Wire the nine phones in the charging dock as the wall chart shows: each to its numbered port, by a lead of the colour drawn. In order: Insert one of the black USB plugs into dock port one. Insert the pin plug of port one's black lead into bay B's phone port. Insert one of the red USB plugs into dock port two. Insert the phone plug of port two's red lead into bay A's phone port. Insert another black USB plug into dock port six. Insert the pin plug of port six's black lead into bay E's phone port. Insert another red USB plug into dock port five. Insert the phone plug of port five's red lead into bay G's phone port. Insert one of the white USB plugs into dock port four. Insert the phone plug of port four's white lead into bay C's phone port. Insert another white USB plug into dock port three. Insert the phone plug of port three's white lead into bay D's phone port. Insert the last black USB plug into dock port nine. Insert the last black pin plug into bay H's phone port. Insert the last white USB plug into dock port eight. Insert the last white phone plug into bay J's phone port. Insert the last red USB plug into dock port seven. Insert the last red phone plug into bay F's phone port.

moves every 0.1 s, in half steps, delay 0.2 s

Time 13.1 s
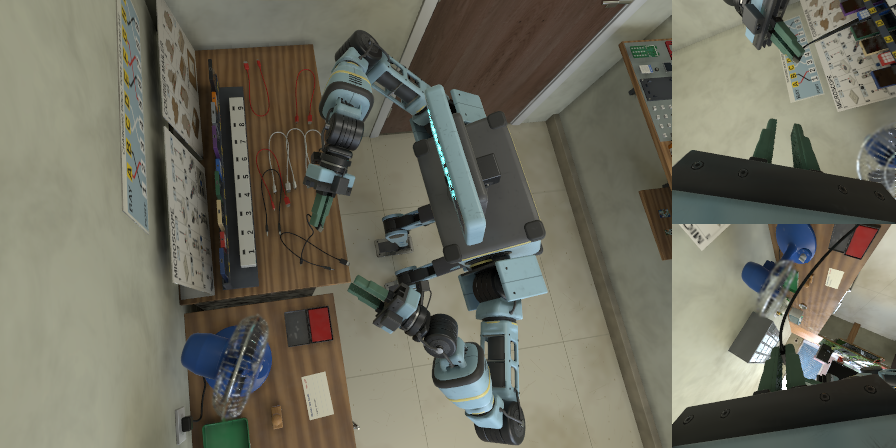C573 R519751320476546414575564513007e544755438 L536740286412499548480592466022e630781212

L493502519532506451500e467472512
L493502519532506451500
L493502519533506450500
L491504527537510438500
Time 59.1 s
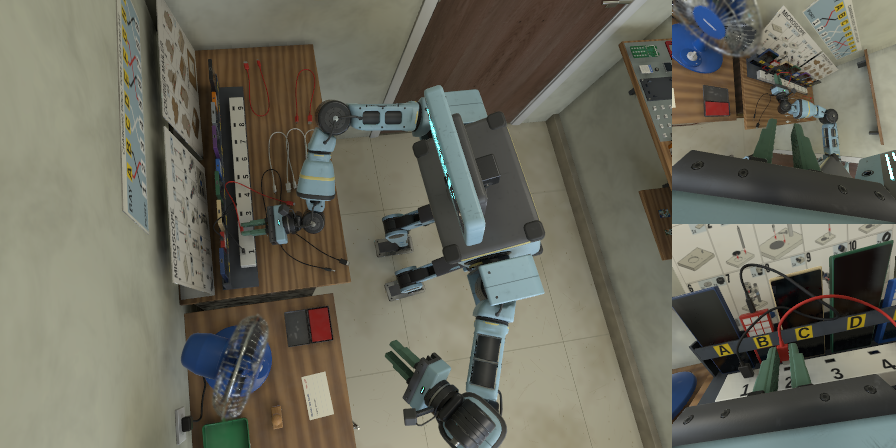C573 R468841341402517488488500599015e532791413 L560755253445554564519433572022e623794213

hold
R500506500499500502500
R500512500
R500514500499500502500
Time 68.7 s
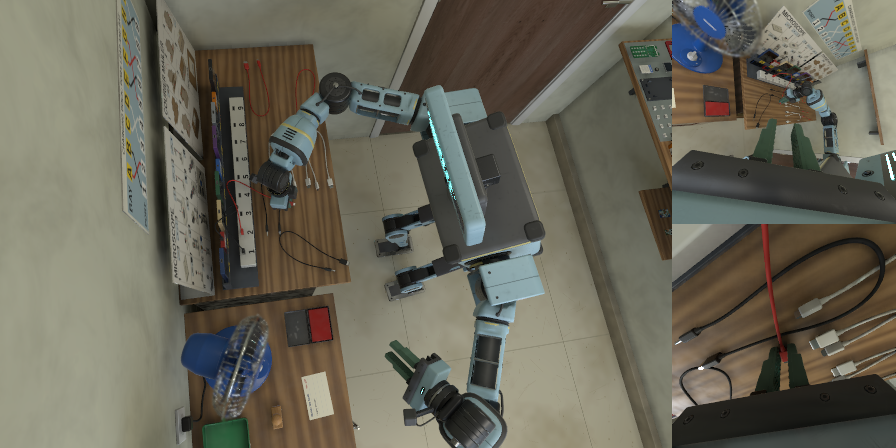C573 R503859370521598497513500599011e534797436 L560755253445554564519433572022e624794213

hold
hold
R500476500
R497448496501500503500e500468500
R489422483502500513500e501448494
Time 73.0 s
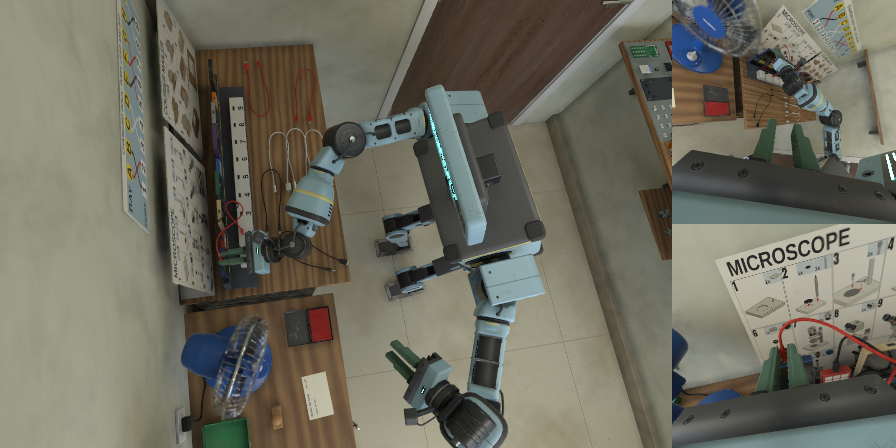C573 R458813312406532488487500599011e538780388 L560754253445554564519433572022e624794213

R497516501
R497510501
R497506501
R497502501
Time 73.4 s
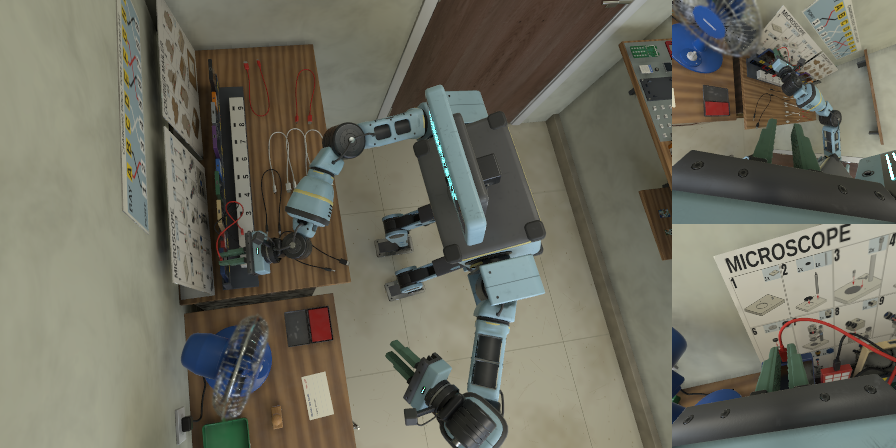C573 R458814312406532488487500599011e538781388 L560755253445554564519433572022e624794213

hold
hold
R499502502500500500517
hold
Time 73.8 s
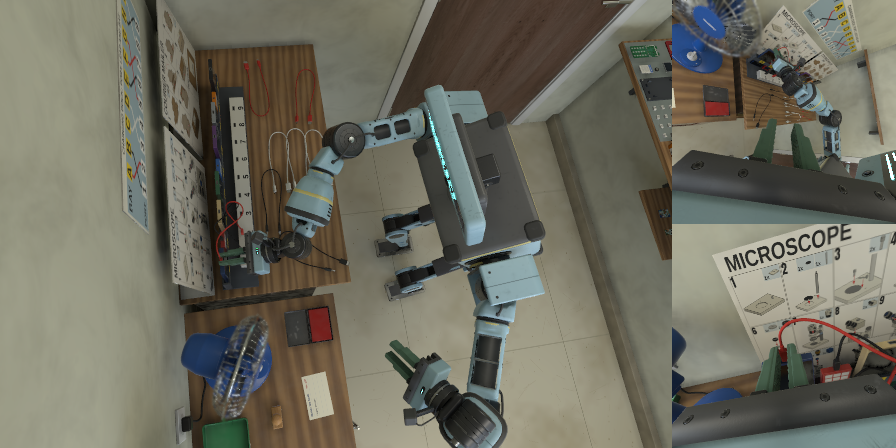C573 R458814312407534488487500599011e538780388 L560755253445554564519433572022e624794213

hold
hold
hold
hold
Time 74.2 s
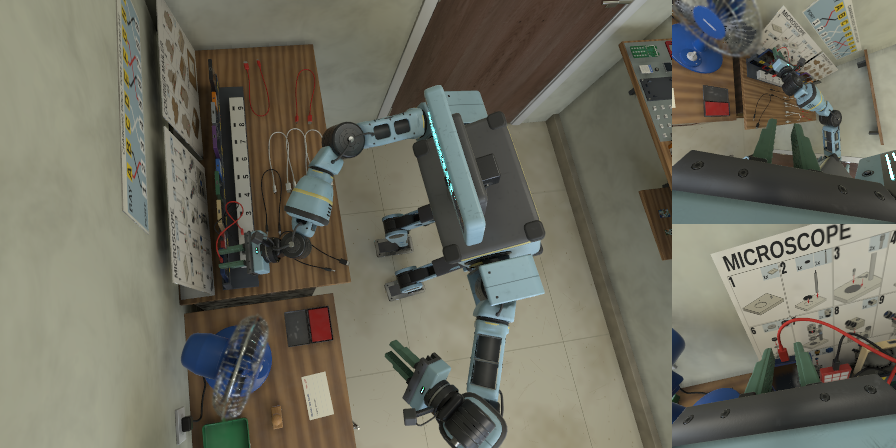C573 R457814312407534488487500599028e538780389 L560754253445554564519433572022e624794213

R503498499
R523492503e500482509
R548482507e500466522
R573472511e499460529
R590468513e501456528
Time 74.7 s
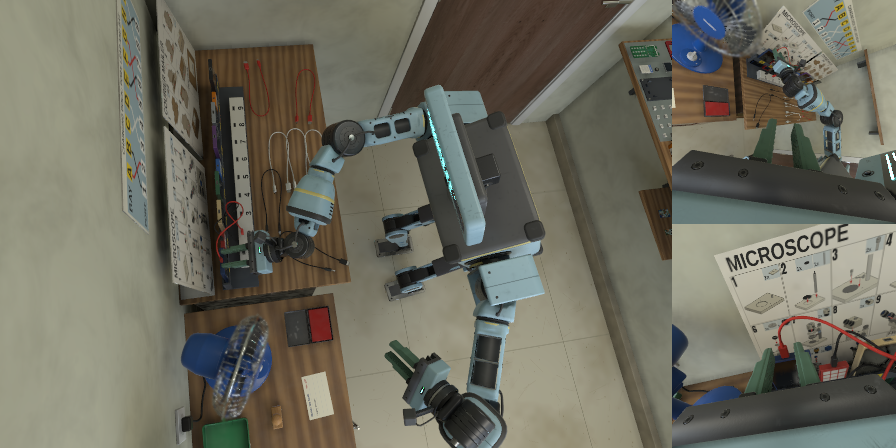C573 R463812313407533488487500599028e538777391 L560755253445554564519433572022e624794213

R601468514499502497500e505454525
R603474515498504490500e508458520
R609494516496508473500e507470513
R613516516495512457500
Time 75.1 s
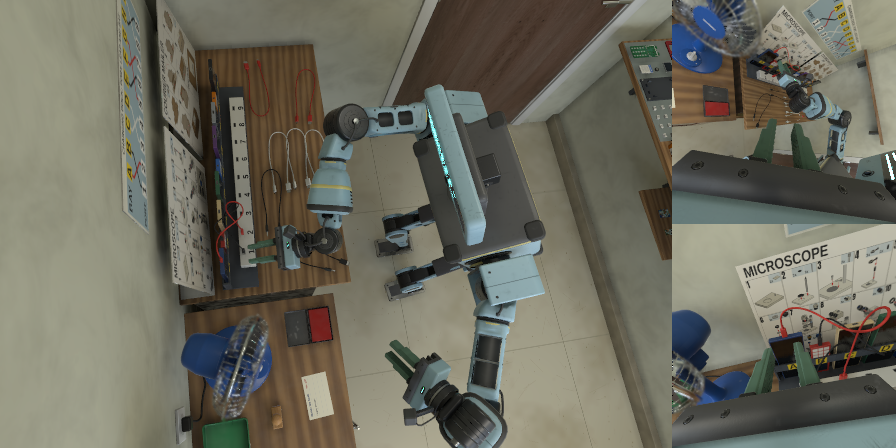C573 R483806315407536488488501599028e539767396 L560754253445554564519433572022e624794213

R603538515494516443500
R591556511492518433500
R585562510492518428500
R585562510493518427500
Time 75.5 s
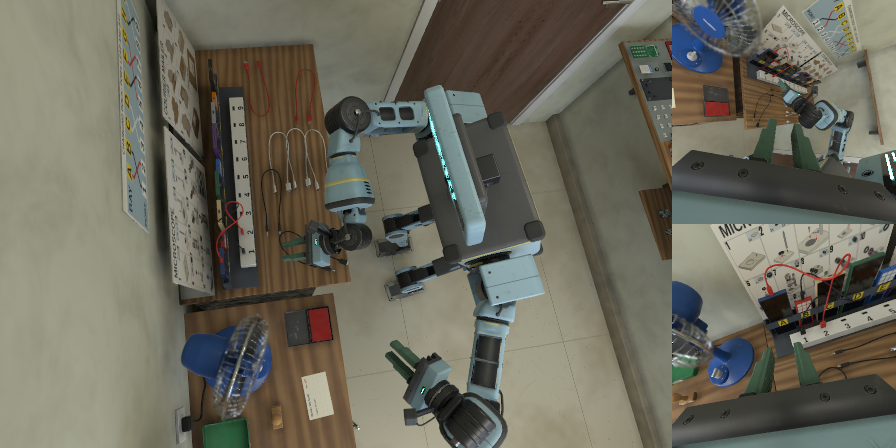C573 R506813318427568494500509600028e538768398 L560754253445554564519433572022e624794213

R588560509493518427500e486544509
R590558509493516427500
R591554507492516428500
R591554507493514427500
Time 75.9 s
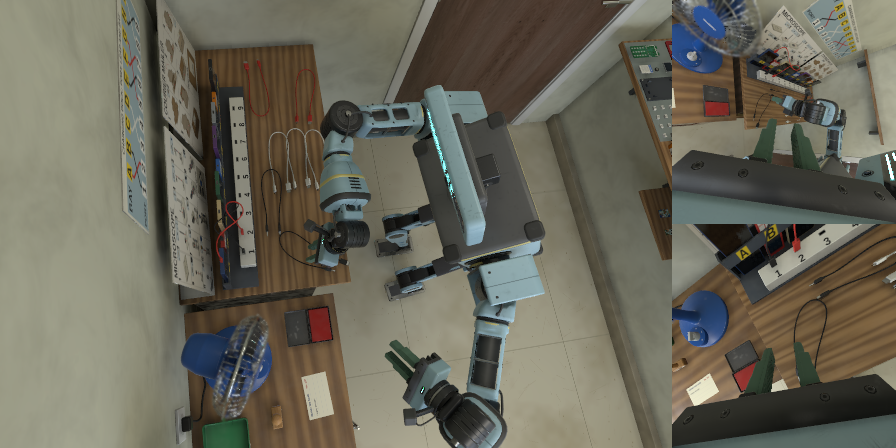C573 R524826320470595495518510598028e535778399 L560754253445554564519433572022e624794213

R588554508495514427500
R583556505494512434500e493580517
R564564502496510451500e498570517
R540572501497506471500
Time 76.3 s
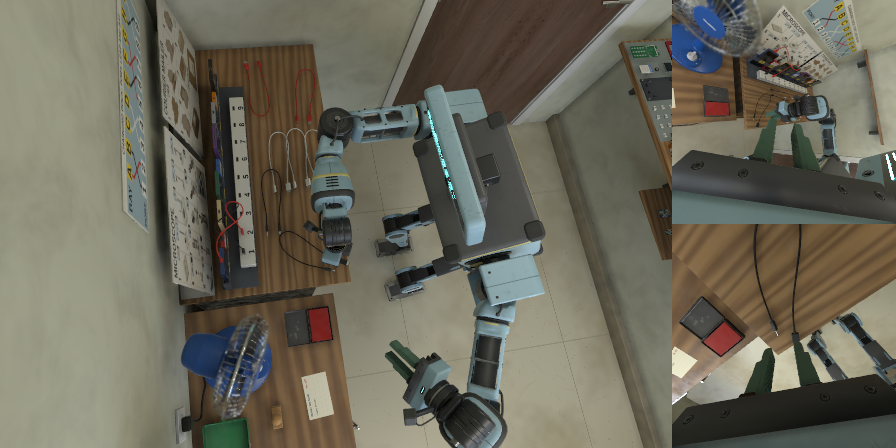C573 R543837321520598490531503595028e533794403 L560755253445554564519433572022e624794213

R521566499498502487500
R510552498
R503528499500500500500
hold
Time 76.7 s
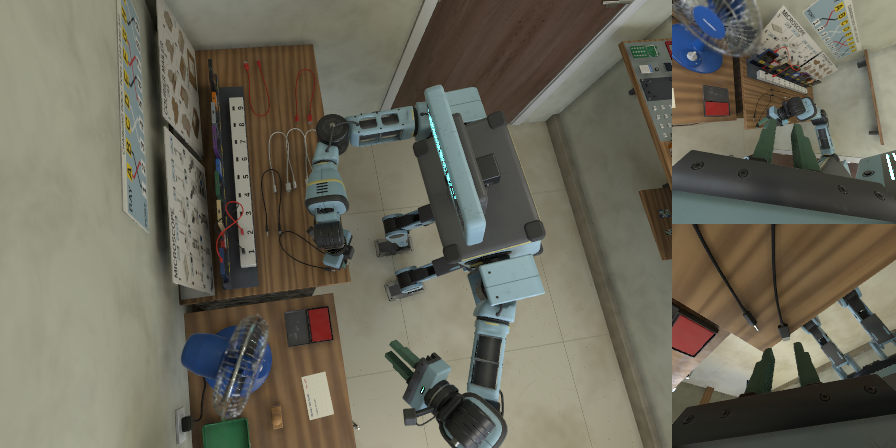C573 R549851321532594488534500594028e533805404 L560755253445554564519433572022e624794213

R500500500
hold
R500502500
R495514506503502506500
R492526512505504512500
R494530511503504511500
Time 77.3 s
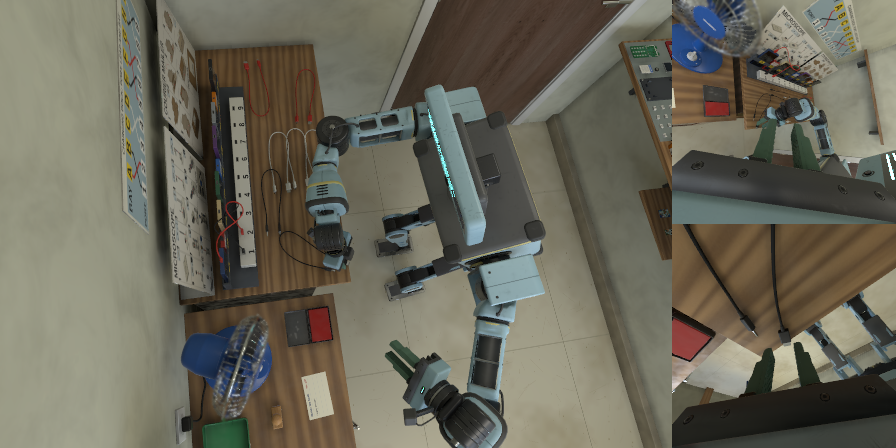C573 R548853321531595489535500594028e534805404 L560755253445554564519433572022e624794213

R498526504
R499520502
R498514499
hold
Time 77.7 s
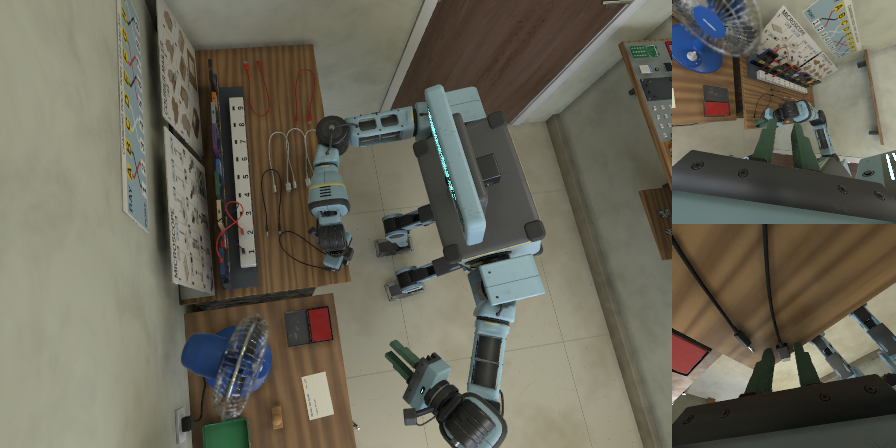C573 R548859322526596490536500593028e534807405 L560755253445554564519433572022e624794213

hold
hold
R500502500500500500473
R500500500
hold
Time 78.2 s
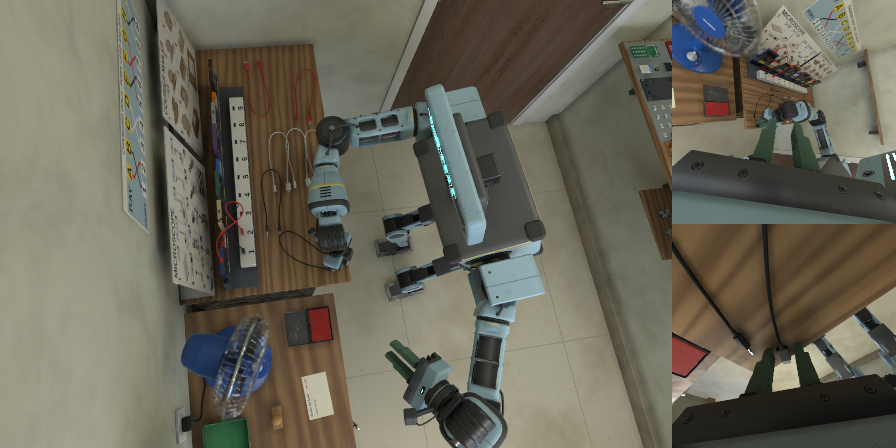C573 R548859322526596490536500593019e534807405 L560755253445554564519433572022e624794213

hold
R502500501
hold
hold
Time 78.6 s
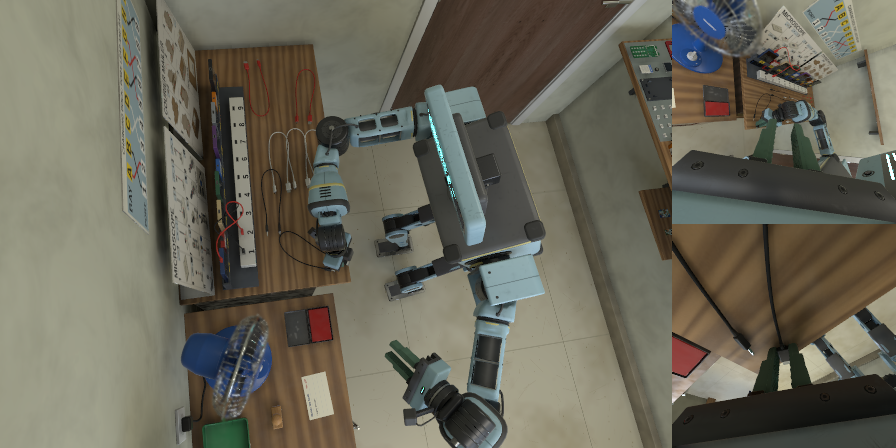C573 R548859322526596490536500593015e534807405 L560755253445554564519433572022e624794213

hold
hold
hold
R492484498494496511500e495480509
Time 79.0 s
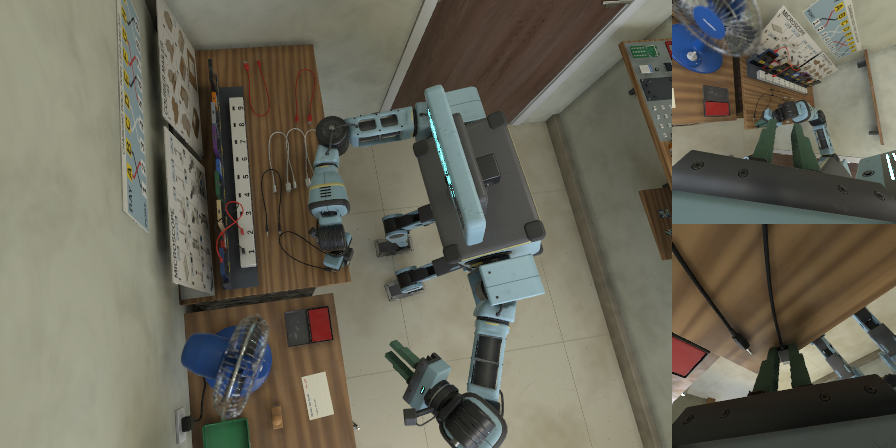C573 R548859322526596490536500593015e534807405 L560755253445554564519433572022e624794213

R484466496486492522500e493468519
R476448494476488533500e492462529
R470436493472488542500
R462424491468500553500
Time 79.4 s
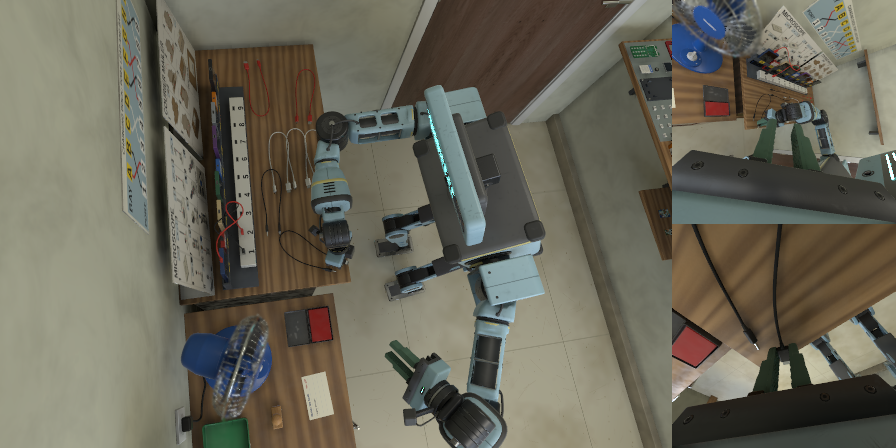C573 R545852322512598482530514594015e533802409 L560755253445554564519433572022e624794213

R460414490465512559500
R463400490461518558500
R467388490456518554500
R476376490451516547500
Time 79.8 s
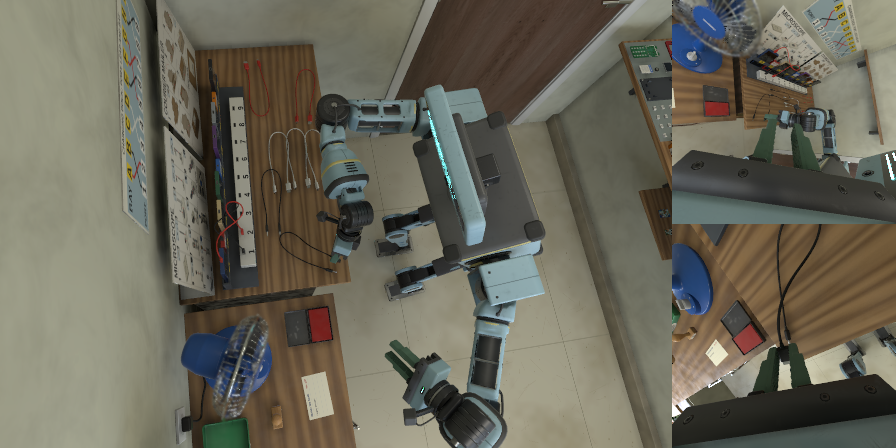C573 R536831320466583456521552583015e532792417 L560755253445554564519433572022e624794213

R483364489447514542500
R490358488444512539500e503472520
R495356488443510536500
R498356490445508532500
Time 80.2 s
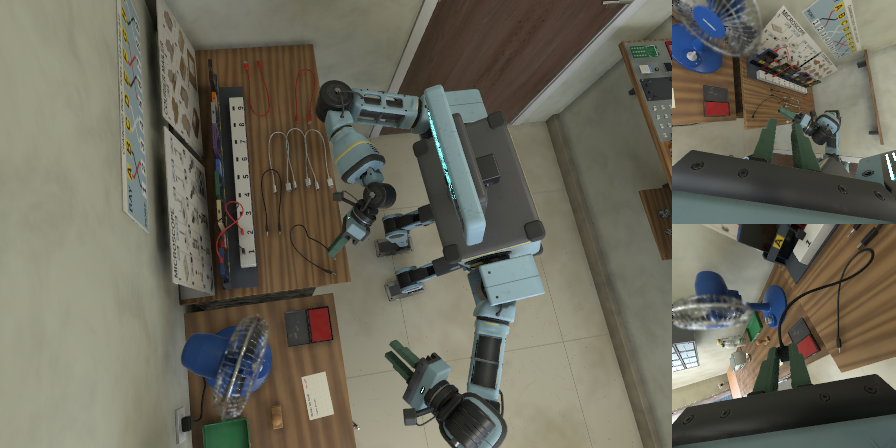C573 R533806318442552437509581558015e532785422 L560755253445554564519433572022e624794213

R497358492448506527500
R497356494450504526500e503482495
R500356496453504525500e503476490
R500358496455504522500e504474484
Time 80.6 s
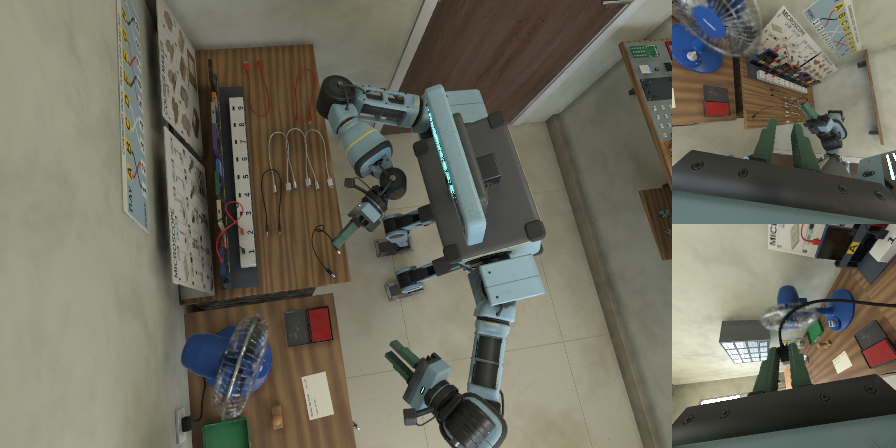C573 R532774317431511428491597523015e533782423 L560755253445554564519433572022e624794213

R497364501459504519500
R484380521464508517500
R471406543468512515500
R457454566476514508500
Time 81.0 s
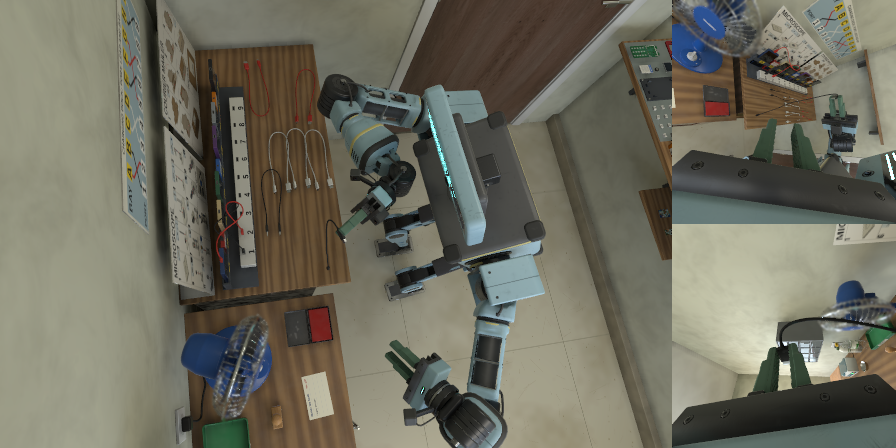C573 R531746318430479432476597494015e534777420 L560755253445554564519433572022e624794213

R446496578485516503500e502524562
R444520581489516499500e502530573
R446528582489516494500
R449530577487516482500
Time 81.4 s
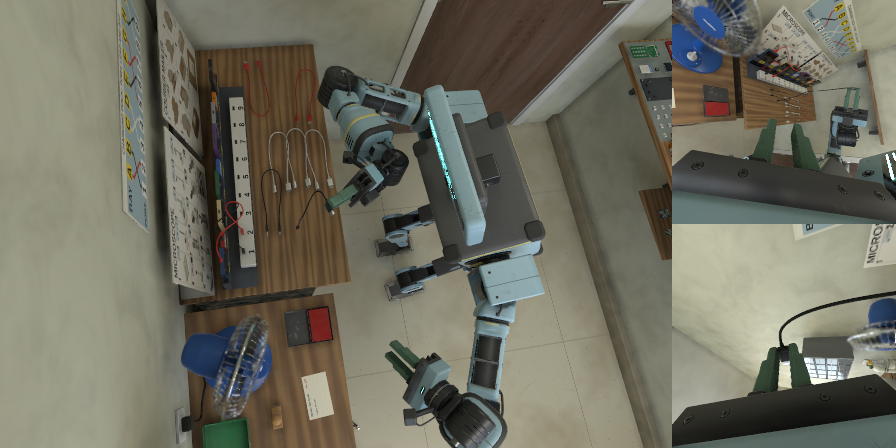C573 R521741334424467444472594484015e534781433 L560755253445554564519433572022e624794213

R452530572483516468500
R462526557483514468500
R473520540488512476500
R484510521e503498506
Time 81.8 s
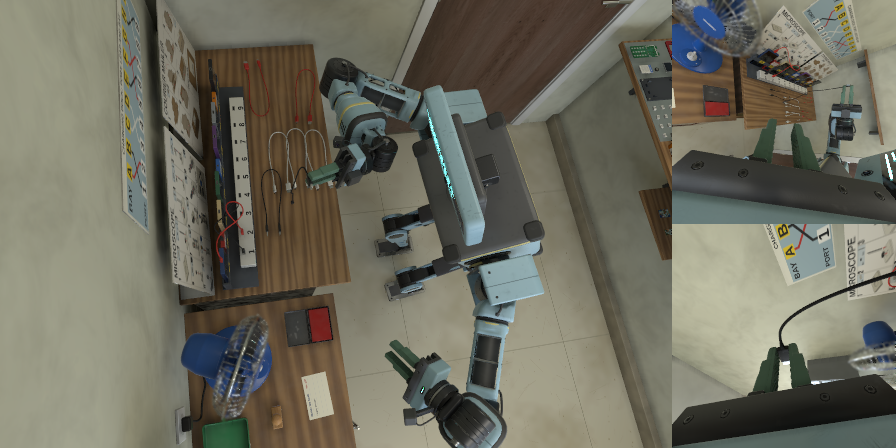C573 R512748349413476456486596475015e536788441 L560754253445554564519433572022e624794213

hold
R499500502500500500500
hold
hold
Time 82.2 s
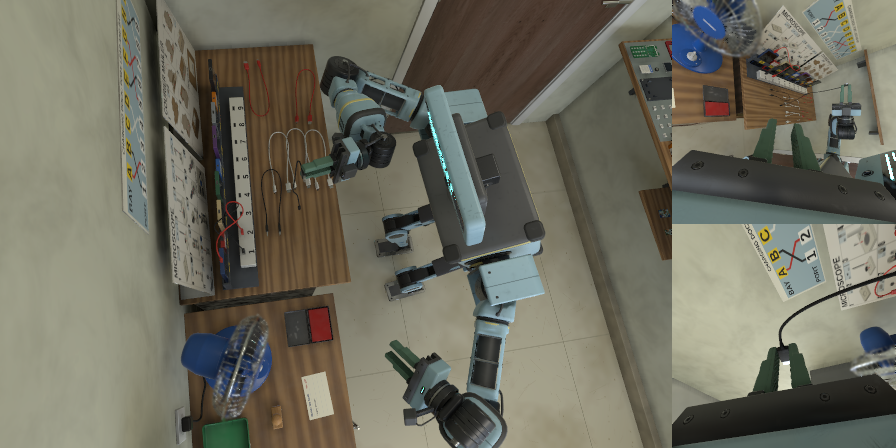C573 R510749352411480459491596473015e536788443 L560755253445554564519433572022e624794213

hold
hold
hold
hold
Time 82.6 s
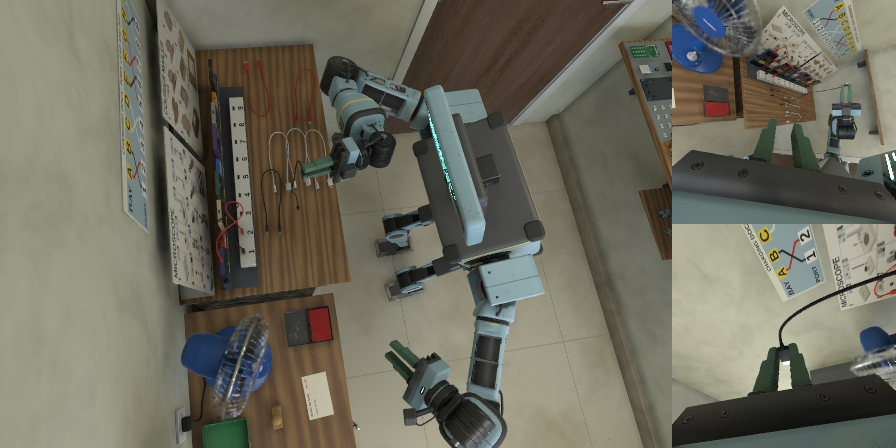C573 R510749352411480459491596473015e536788443 L560755253445554564519433572022e624794213

hold
hold
hold
hold
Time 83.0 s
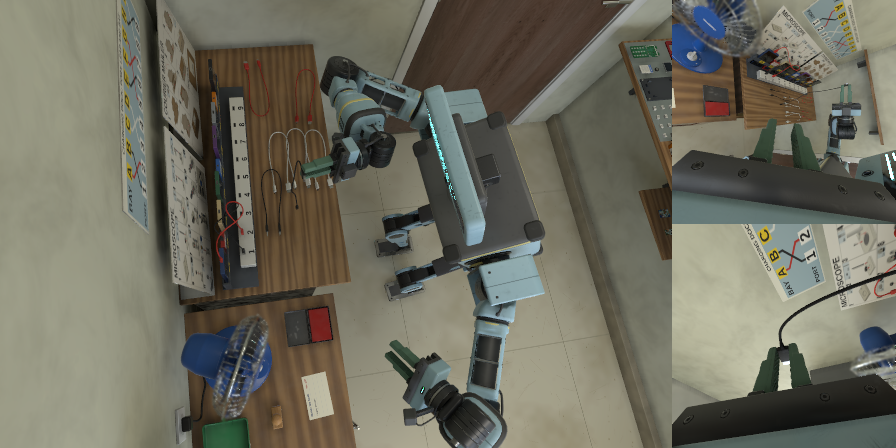C573 R510749352411480459491596473015e536788443 L560755253445554564519433572022e624794213

hold
hold
hold
hold
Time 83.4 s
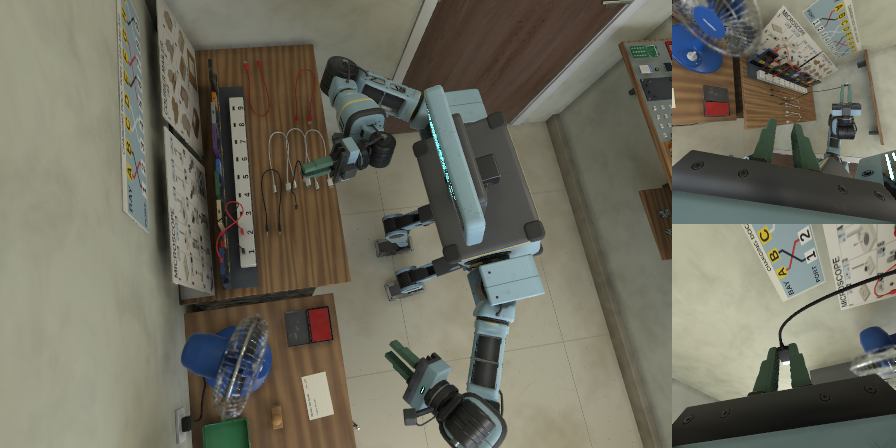C573 R510749352411480459491596473015e536788443 L560755253445554564519433572022e624794213

hold
hold
hold
hold
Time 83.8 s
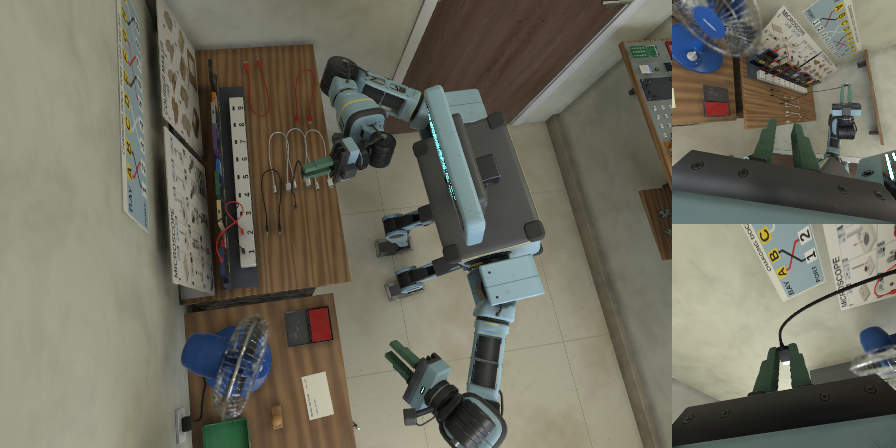C573 R510749352411480459491596473015e536788443 L560755253445554564519433572022e624794213

hold
R498504499503500499500
R495526504511504501500
R493550510523508503500
R488572514534510504500
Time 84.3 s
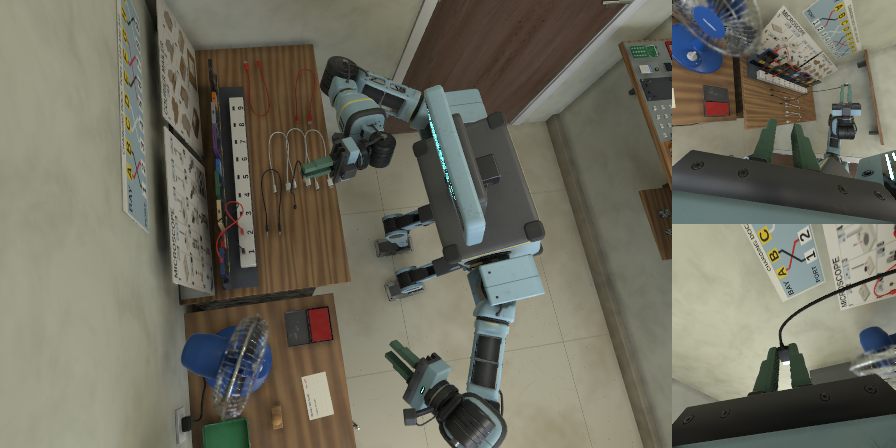C573 R510750352411481459491596474015e536788443 L560755253445554564519433572022e624794213

R485586519541512503500e510510528
R479594527547514504500e514506539
R473598538554514505500
R464596551559512504500
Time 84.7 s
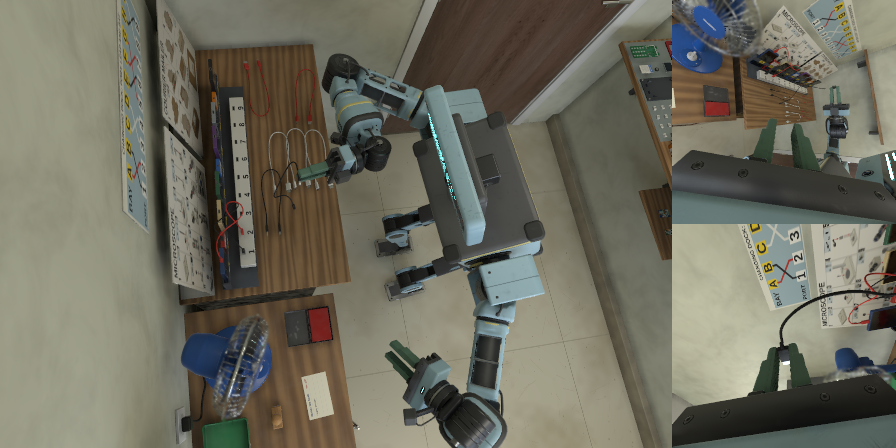C573 R507766355408489463487599501015e539791450 L560755253445554564519433572022e624794213

R456594563564510502500
R449590573569508502500
R445590580571506503500
R444588581572504501500e545496562
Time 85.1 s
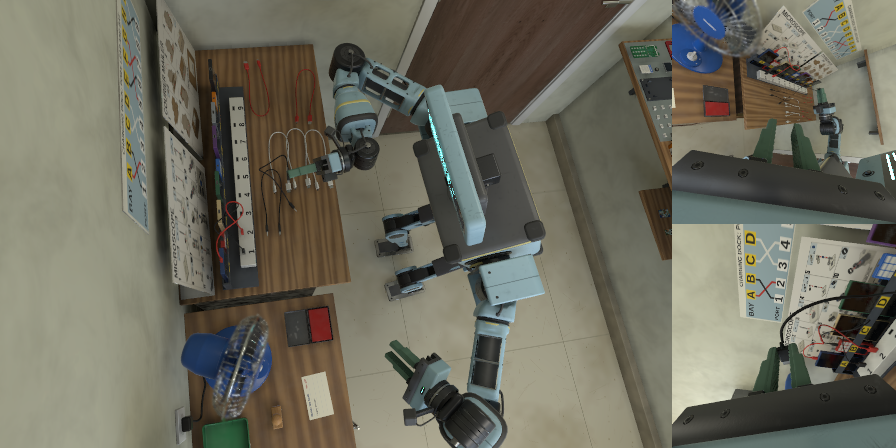C573 R499786367405502469487588546015e546793463 L560755253445554564519433572022e624794213

R445588584572504499500e542494553
R446588582571500498500e540498545 Le493500501
R443590583572498497500e535502541
R442590582570496496500e526506527
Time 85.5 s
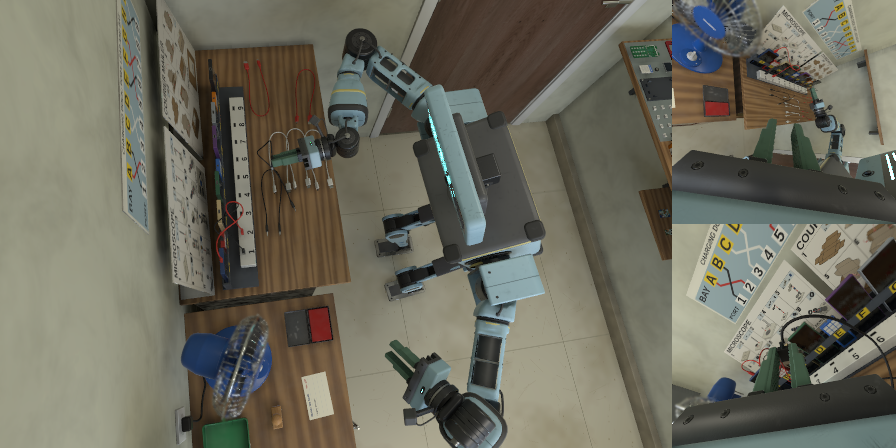C573 R487805385404517477489552585015e555792475 L560754253445554564519433572022e624794213

R440586572563496496500e513502514
R435578547545498496500
R430566522526498498500
R436558503
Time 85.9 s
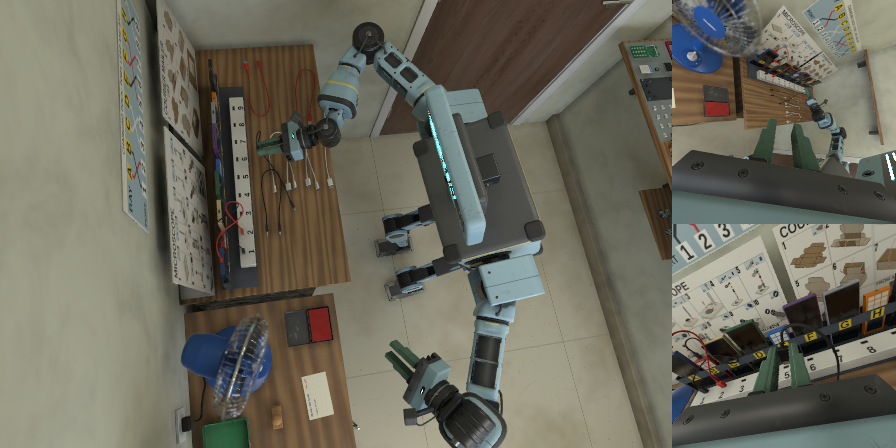C573 R475824402405530486488507599015e558794477 L560754253445554564519433572022e623794213

R445552494503500499500
R465546493
R484538496
R495522497
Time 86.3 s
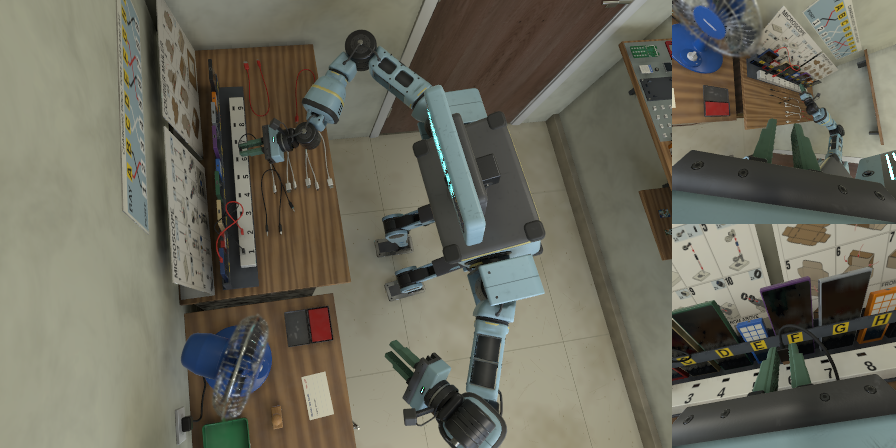C573 R461837403406532488487499599015e552798471 L560755253445554564519433572022e623794213

hold
R501500498
hold
hold
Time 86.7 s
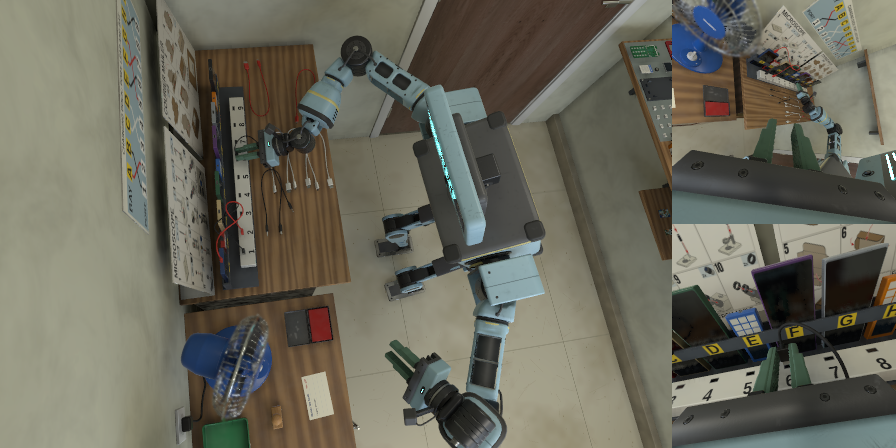C573 R460841402406532488487500599015e552799471 L560755253445554564519433572022e623794213

hold
hold
hold
hold
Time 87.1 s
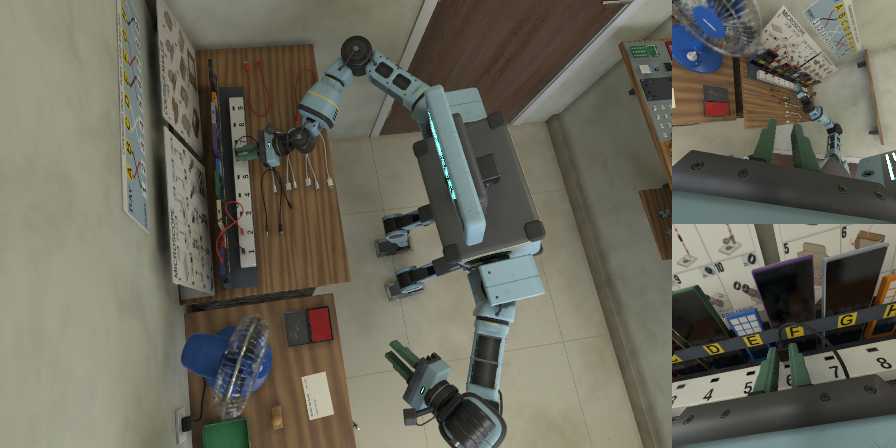C573 R460841402406532488487500599015e552799471 L560755253445554564519433572022e623794213

R498506499498500504500
R498510499499500506500
R498512499
R500510500
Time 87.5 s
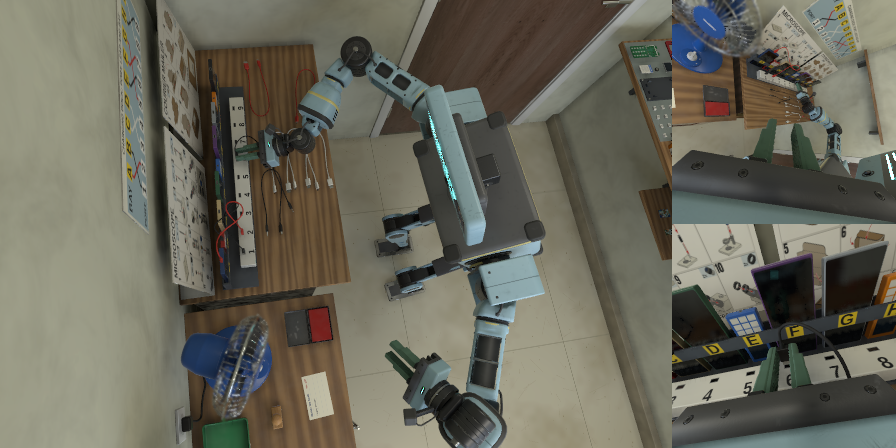C573 R460842402405530488487500599015e552800470 L560755253445554564519433572022e623794213

R500508500
R499510502
R500510500
R502514501
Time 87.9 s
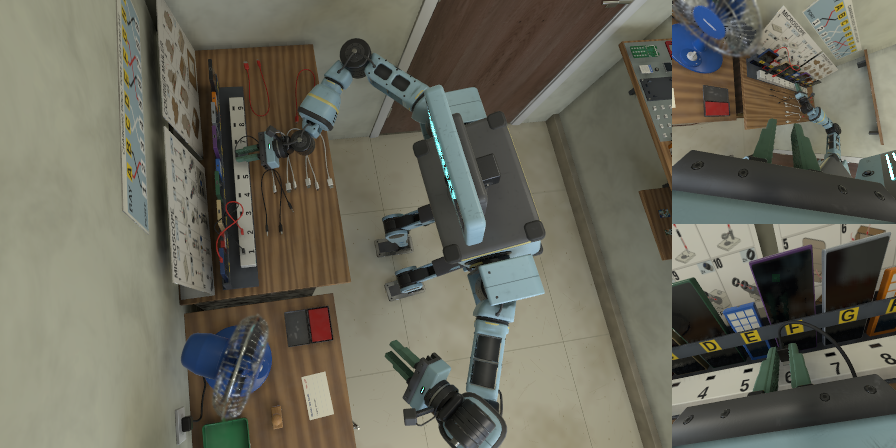C573 R460843402405528488487500599015e551802470 L560755253445554564519433572022e623794213

hold
hold
hold
R502516501
R502522501
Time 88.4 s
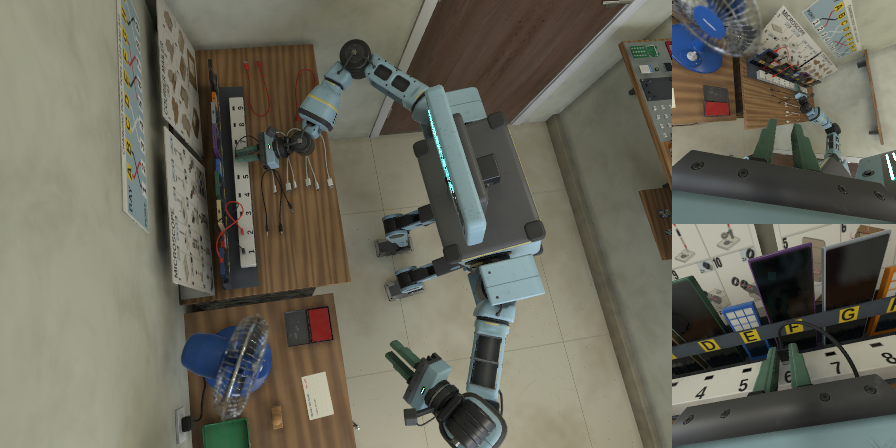C573 R460844402405528488487500599015e551802470 L560755253445554564519433572022e623794213

R500526500
R500528500
R500528500
hold
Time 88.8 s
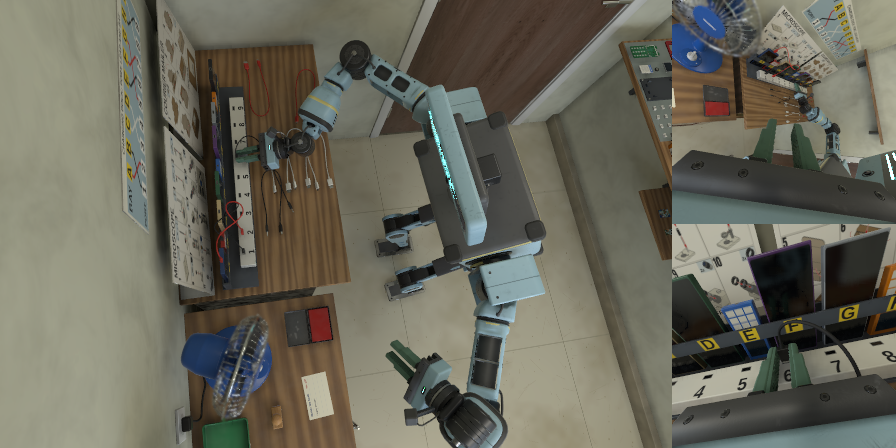C573 R460845402404527488488500599015e551803469 L561754253445554564519433572022e624794213

R502516501e498494499
R502510501
R500506500
R502504501
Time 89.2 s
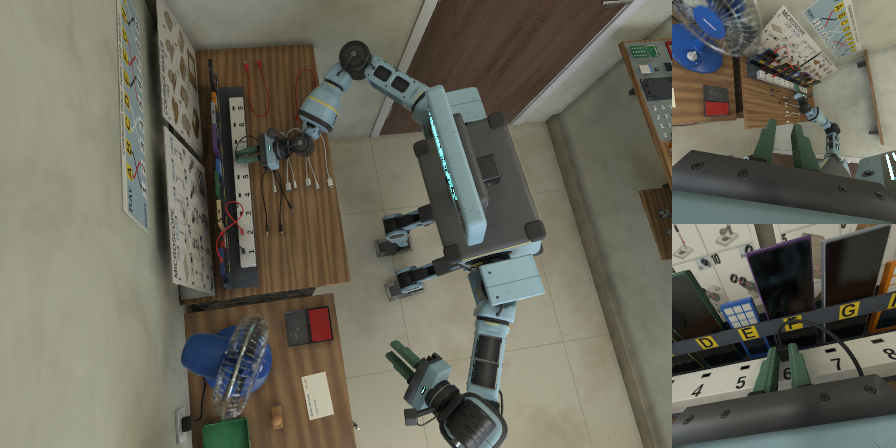C573 R460846402405527488488500599015e551803469 L560755253445554564519433572022e623794213

hold
R502502501
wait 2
R502502501501500498512
hold
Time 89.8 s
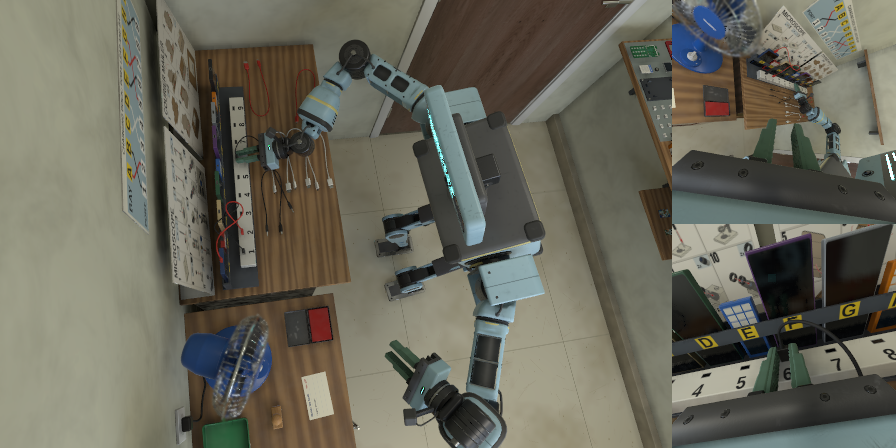C573 R460846402405529488487500599015e551802469 L560755253445554564519433572022e623794213

R500500500
hold
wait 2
R513496500
R537488503
